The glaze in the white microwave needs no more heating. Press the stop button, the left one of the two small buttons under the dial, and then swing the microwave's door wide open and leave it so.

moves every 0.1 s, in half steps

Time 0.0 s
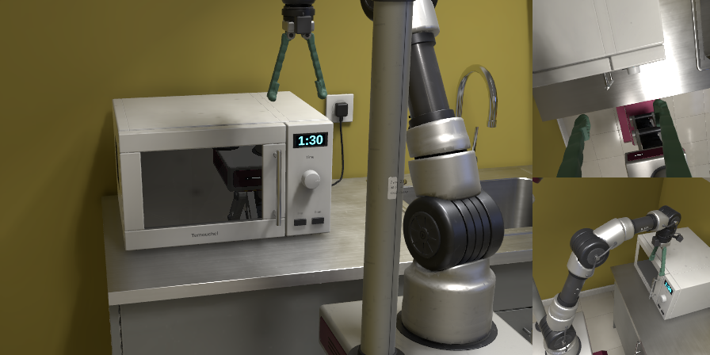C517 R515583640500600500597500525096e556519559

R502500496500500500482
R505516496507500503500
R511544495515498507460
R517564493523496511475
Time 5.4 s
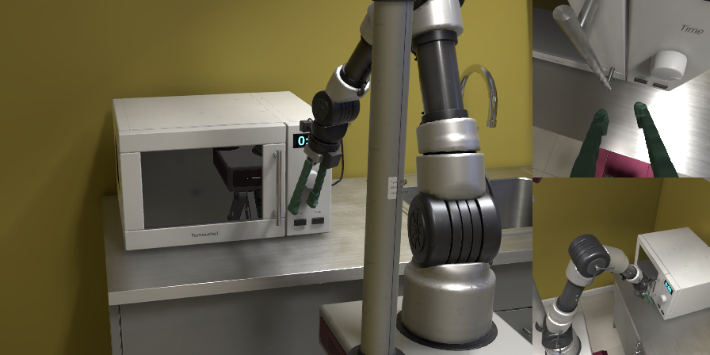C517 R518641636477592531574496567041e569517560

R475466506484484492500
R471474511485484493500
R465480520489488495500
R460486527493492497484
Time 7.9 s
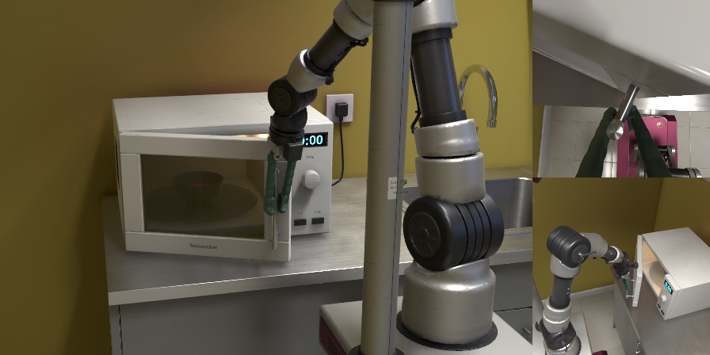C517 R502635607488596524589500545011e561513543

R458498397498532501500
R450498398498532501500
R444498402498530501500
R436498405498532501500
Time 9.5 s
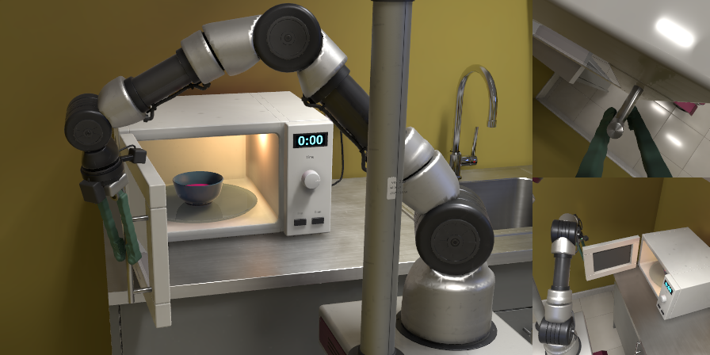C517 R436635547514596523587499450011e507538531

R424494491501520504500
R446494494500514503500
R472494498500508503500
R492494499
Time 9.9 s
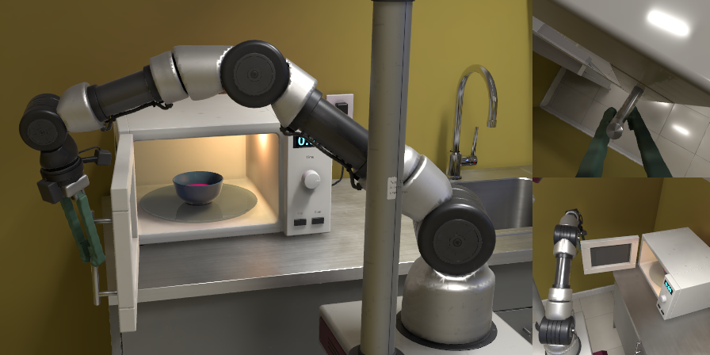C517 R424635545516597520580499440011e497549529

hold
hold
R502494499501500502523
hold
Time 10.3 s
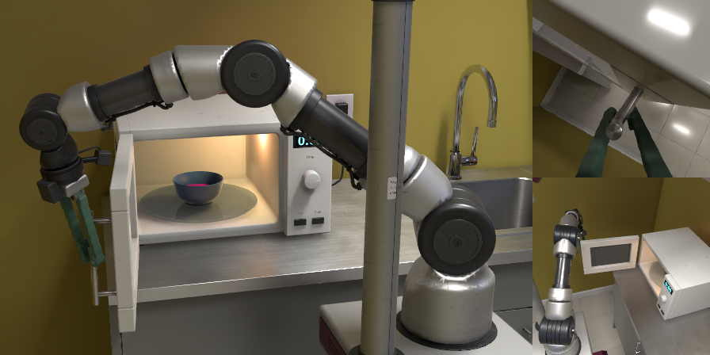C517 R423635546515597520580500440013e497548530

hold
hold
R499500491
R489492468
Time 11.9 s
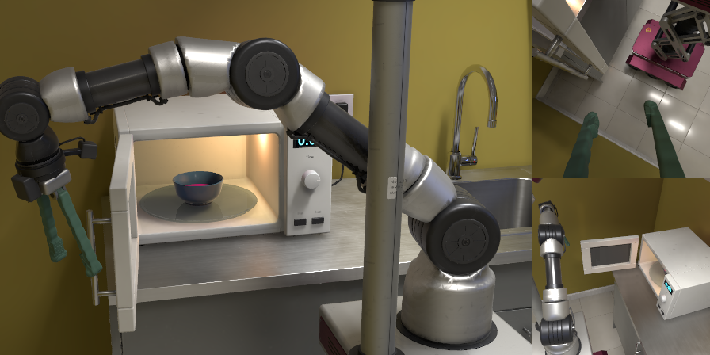C517 R426622511515597521580500440070e499547513

hold
hold
R502500499
hold
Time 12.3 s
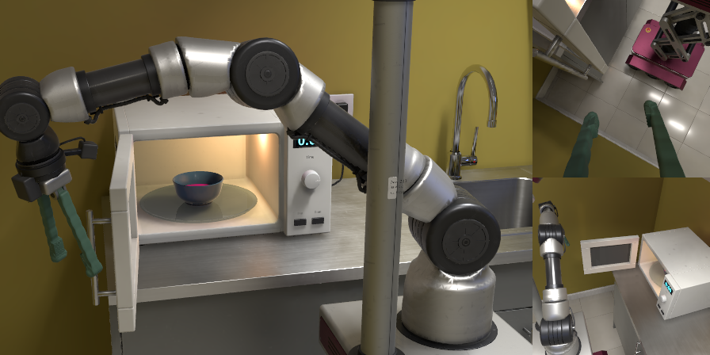C517 R426622511515597521580500440070e499547513

hold
R500500497
hold
hold
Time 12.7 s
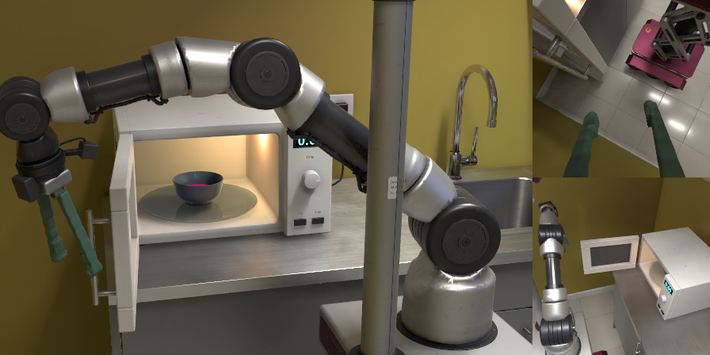C517 R426622511515597521580500440070e499547513

hold
hold
hold
hold
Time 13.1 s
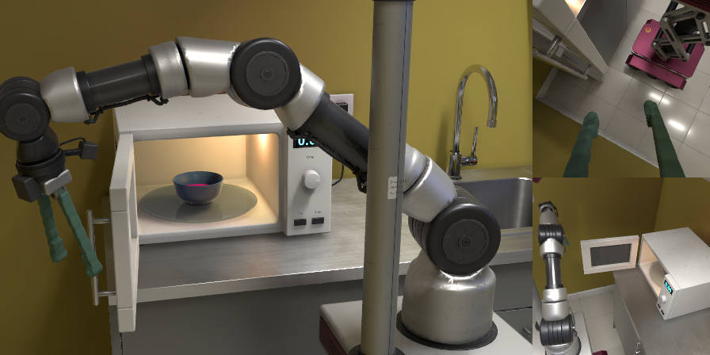C517 R426622511515597521580500440070e499547513

done
